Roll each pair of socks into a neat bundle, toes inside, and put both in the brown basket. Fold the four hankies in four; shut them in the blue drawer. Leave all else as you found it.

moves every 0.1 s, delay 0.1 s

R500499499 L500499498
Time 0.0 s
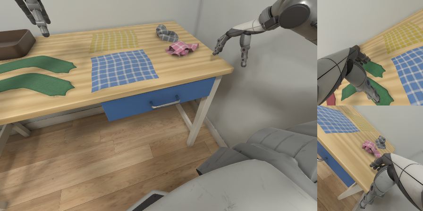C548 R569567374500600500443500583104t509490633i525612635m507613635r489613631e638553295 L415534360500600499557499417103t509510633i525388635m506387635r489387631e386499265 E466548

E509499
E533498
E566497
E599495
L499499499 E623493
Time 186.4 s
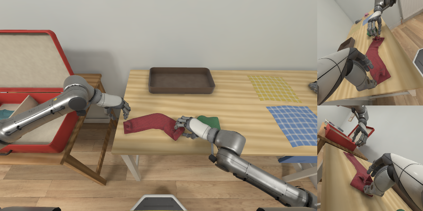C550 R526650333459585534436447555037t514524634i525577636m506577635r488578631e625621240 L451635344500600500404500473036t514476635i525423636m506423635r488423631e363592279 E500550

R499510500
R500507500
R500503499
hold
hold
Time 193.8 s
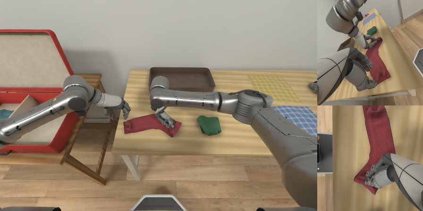C550 R515652341563565458446576537000t517542636i526555636m507556636r488552631e579591323 L451635343500600500404500473036t514476635i525423636m506423635r488423631e363591278 E500550

R495503503t502520493
R495502504501498501500t502520493
R494501504501498501500t502520493
R494500503501497502500t502520493
R495499503t502520493
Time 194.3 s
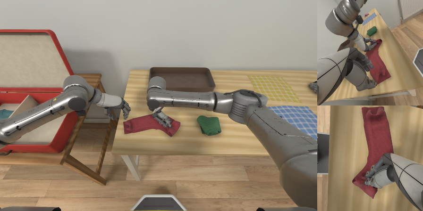C550 R511653344563567462443574535000t517542636i526555636m507556636r488552631e576591323 L451635343500600500404500473036t514476635i525423636m506423635r488423631e364591278 E500550

R496499503501498501500t502520493
Rt502520493
Rt502520493
R500499499t502520493
Rt502520493
Rt502520493
Rt502520493
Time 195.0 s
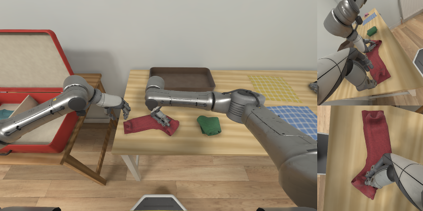C550 R510653345563568463442573535000t517542636i526555636m507556636r488552631e574591324 L451635343500600500404500473036t514476635i525423636m506423635r488423631e363591278 E500550

Rt502520493
Rt502518494i497490497m499495498r500501500
Rt501509496i498497498m499501498r500506500
Rt500498498i499507499m500507499r500509500
Rt499494499m500510500r500513501
Rt499493499i500512499m500510501r500510500
Ri500509500m500505501
Ri500504500m500501500
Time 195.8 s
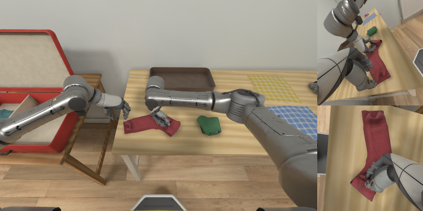C550 R510653345563568463442573535014t516536634i525566635m506566635r488566631e574591324 L451635343500600500404500473036t514476635i525423636m506423635r488423631e363591278 E500550

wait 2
Rt500500501i500499500
hold
Rt500501500
hold
R499499500500500501500
R497498501501500502500
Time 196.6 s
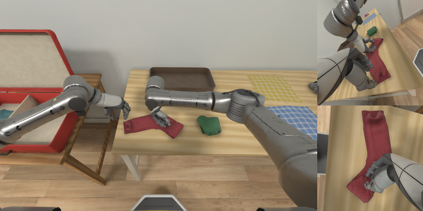C550 R510653345563568463442573535014t516536634i525566635m506566635r488567631e574591324 L451635343500600500404500473036t514476634i525423636m506423635r488423631e363591278 E500550

R496497502501500503500
R496497503501500503500
R495497503501500503500
R495497502501501502500
R497498501501501502500
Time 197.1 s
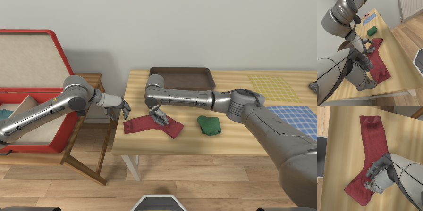C550 R506652347560572464438570536014t516536634i525566635m506566635r488567631e574591324 L451635343500600500404500473036t514476635i525423636m506423635r488423631e363591278 E500550

R498498501
hold
hold
hold
R500494499502500502500t499496500i500504500m500504500r500503500
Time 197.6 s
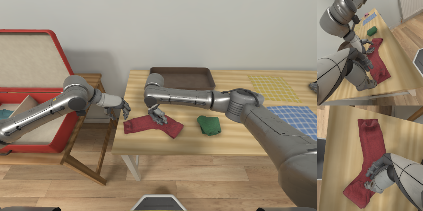C550 R505652348559573464437569537014t516536634i525566635m506566635r488567631e573590324 L451635343500600500404500473036t514476635i525423636m506423635r488423631e364591278 E500550

R499487500504500505500t499493500i500507500m500507500r500507500
R499482500506500509500t498490500i500510500m500510500r500510500
R501480500508500512500t498489500i500511500m500511500r500511500
R505483497509500514500
R510489494509500515500m500504500
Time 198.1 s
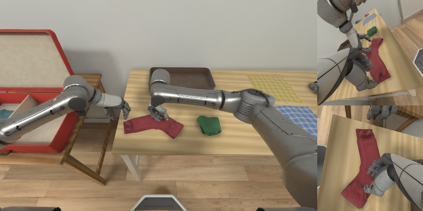C550 R505644348544586474426551545040t514523634i525579635m506579635r488580631e585590321 L451635343500600500404501473036t514476635i525423636m506423635r488423631e364591278 E500550

R514492491509501515500t500499500
R516493489508501515500
R517495488508500515500
R517497488509500515500
R515498489509501516500
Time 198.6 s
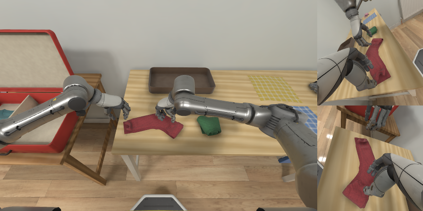C550 R511641344518598490416520551042t514522634i525580635m506580635r488581631e606597306 L451635343500600500404501473036t514476635i525423636m506423635r488423631e363591278 E500550

R513499491509501515500
R511501492509500515500
R509501494509500515500
R509501494509500515500
R508502493509500515500
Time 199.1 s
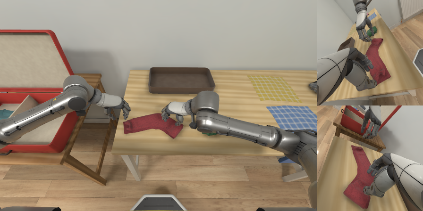C550 R515641341489599507416487552042t514522634i525580635m506580635r488581631e621605286 L451635344500600500404500473036t514476635i525423636m506423635r488423631e363591279 E500550

R508503494510501515500
R507504495510501515500
R506505495509500515500
R505505496509500515500
R504505497508501512500
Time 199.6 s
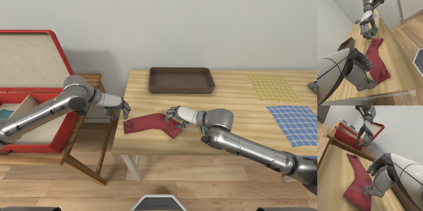C550 R518642340462589524424455547042t514522634i525580635m506580635r488581631e626613265 L451635344500600500404500473036t514476634i525423636m506423635r488423631e363591279 E500550

R503504497505501509500
R501503498503500505500
hold
hold
hold
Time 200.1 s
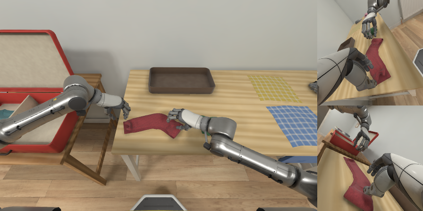C550 R518643339455584529429446545042t514522634i525580635m506580635r488581631e626615259 L451635344500600500404500473036t514476635i525423636m506423635r488423631e363591279 E500550

R503501498500501500500t500503500i500497500m500497500r500497500
R506502496500502500500t500504500i500499500m500499500
R508503494500503500500t501508499i500497500m500498500
R509505493500504500500t500501500i500499500m500499500
R509507493500505501500t500503499i500498500
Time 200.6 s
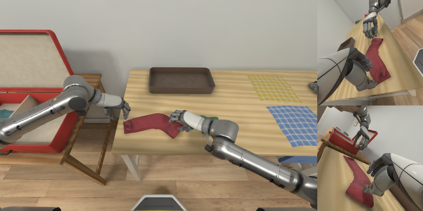C550 R521645338456585531431447548034t515528634i525577635m506578635r488578631e626617253 L451635344500600500404500473036t514476635i525423636m506423635r488423631e363591279 E500550

R509508494500505501500t499497500m500499500
R507510495500505500500
R506512496501505500500
R503513497500504500500
R500512499500503500500
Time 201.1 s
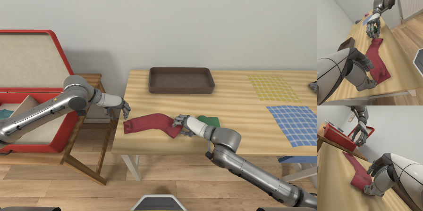C550 R525651336458584534436446554035t514525634i525576635m506577635r488578631e623622243 L451635344500600500404500473036t514476635i525423636m506423635r488423631e363591279 E500550

R499510500
R499507500
hold
hold
hold
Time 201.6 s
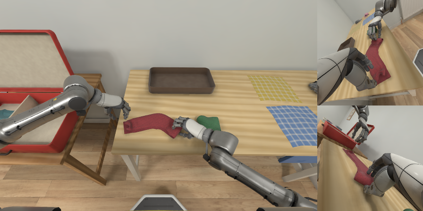C550 R524654336459584535436446555035t514525634i525576635m506577635r488578631e621624241 L451635344500600500404500473036t514476635i525423636m506423635r488423631e363591279 E500550

hold
R500500499t500501500m500499500r500498500
R500501499t501504500i500496500m500495500r500495500
R500501499
R500501499i500496500m500495500r500495500
R500501499t500503500i500496500m500495500r500495500
R500501499i500496500m500495500r500495500
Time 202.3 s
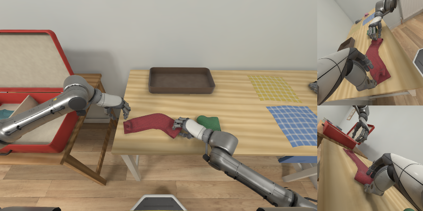C550 R524655336459584535436446555027t515529634i525572635m506571635r488572631e620625241 L451635344500600500404500473036t514476635i525423636m506423635r488423631e363591279 E500550

R500501499t500503500i500496500m500495500r500495500
R500501499t500503500i500496500m500495500r500495500
R500502499i500496500m500495500r500495500
Rt500503500i500496500m500495500r500495500
R500502499t500502501i500496500m500495500r500495500
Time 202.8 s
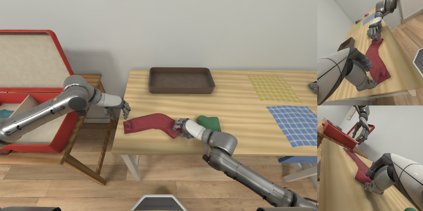C550 R524656336459584535436446555014t516534634i525566635m506563635r488564631e620625241 L451635344500600500404500473036t514476635i525423636m506423635r488423631e363592279 E500550

Rt500502501i500496500m500495500r500495500
Rt500502501i500495500m500495500r500495500
R500501500t501504500i500495500m500495500r500495500
Rt501504500i500495500m500494500r500495500
Rt501505500i500494500m500494499r500495500
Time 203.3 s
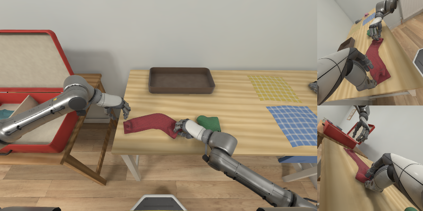C550 R524656336459584535436446555004t517538634i525560636m506557636r488556632e620625241 L451635344500600500404500473036t514476635i525423636m506423635r488423631e363592279 E500550

Rt501505500i500494500m500494499r500496500
R501501499t500501499i499493498m500497498
Rt501507498m500494497
Rt502513496i498493497m499492496
Rt502519495i498492497m499491497
